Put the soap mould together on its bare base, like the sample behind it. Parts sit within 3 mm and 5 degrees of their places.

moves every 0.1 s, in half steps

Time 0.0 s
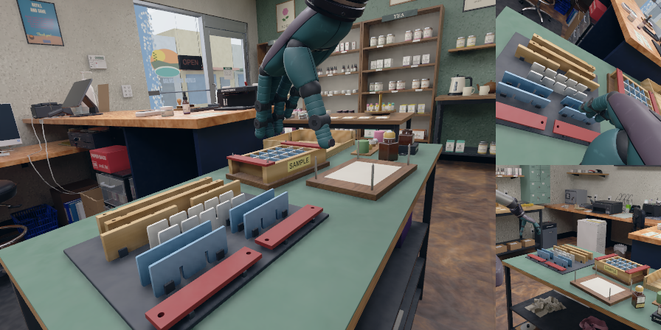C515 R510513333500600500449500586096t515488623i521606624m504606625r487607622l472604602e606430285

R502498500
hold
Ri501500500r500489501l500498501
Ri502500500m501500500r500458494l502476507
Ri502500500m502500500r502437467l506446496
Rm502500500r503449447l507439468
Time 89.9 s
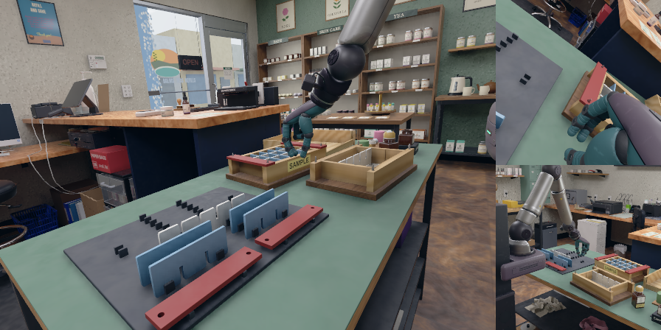C515 R526540420498600501430498571014t515532625i524561626m506562625r490540566l478539560e586411384

R382498407498496500500
R387498411
R398498417500496500500
R407498423
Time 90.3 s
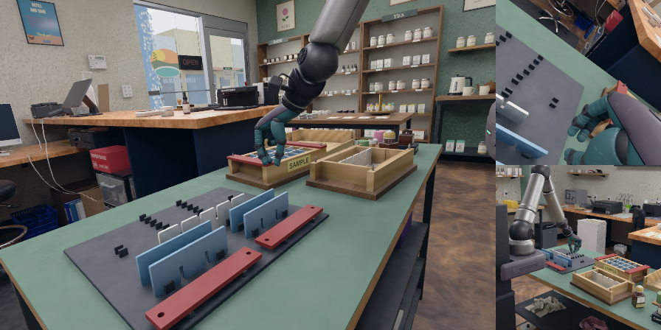C515 R508540407499600500429499570014t515532625i524561626m506562625r490540566l478539560e571413366

R413498431500498500500
R418496436500498500500
R422494439500496500500
R414492435
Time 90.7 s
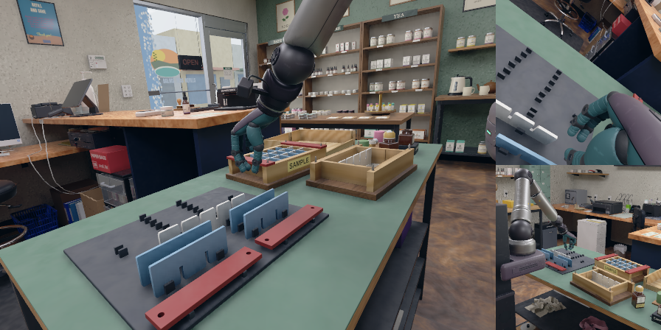C515 R495540396499600499428500569014t515532625i524561626m506562625r490540566l478539560e559422340

R404492427
R397502421502498500500
R396516419502498498500
R415536431
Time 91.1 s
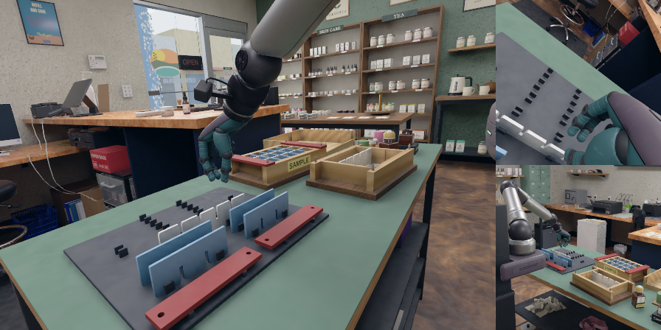C515 R478541384500600500427500568014t515532625i524561626m506562625r490540566l478539560e553439317

R443556452500498500500
R471554475
R488536489
hold
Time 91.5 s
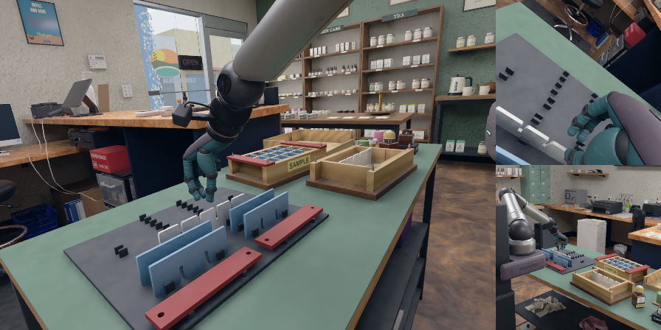C515 R472549380500600500426500568014t515532625i524561626m506562625r490540566l478539560e549449313

hold
hold
R504500501
R504504501
R506524501
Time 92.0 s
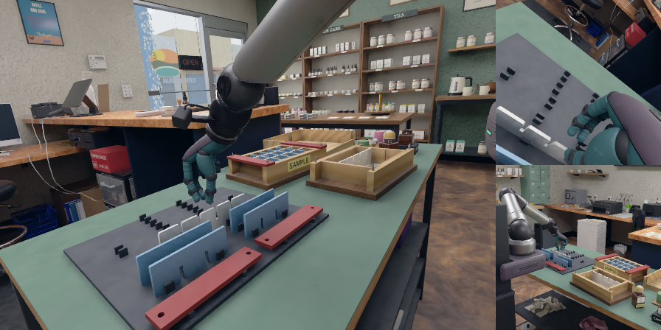C515 R472549380500600500426500568014t515532625i524561626m506562625r490540566l478539560e549449313

R508546502
R506558501e481528510
R506556501
R504538501
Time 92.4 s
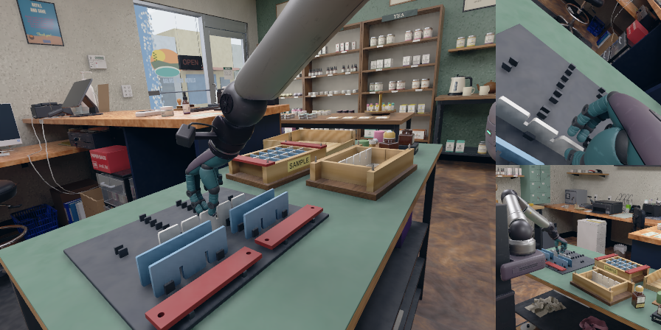C515 R473557380500600500426500568014t515532625i524561626m506562625r490540566l478539560e546452315

hold
R502506500500500500500
hold
hold
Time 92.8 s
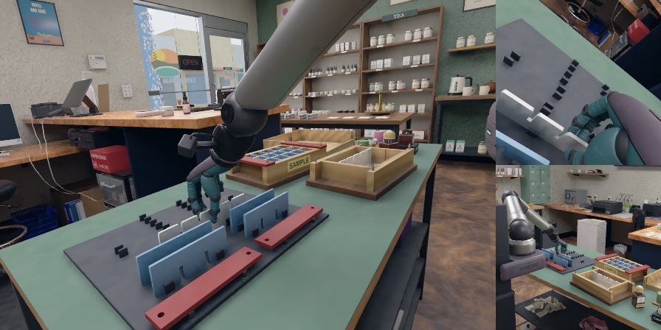C515 R473560380500600500426500568014t515532625i524561626m506562625r490540566l478539560e545454315

Rt500503500i500498500m500499500
Rt500507500i500495500m500495500
Ri500494500m500495500
Rt500506500i500494500m500495500
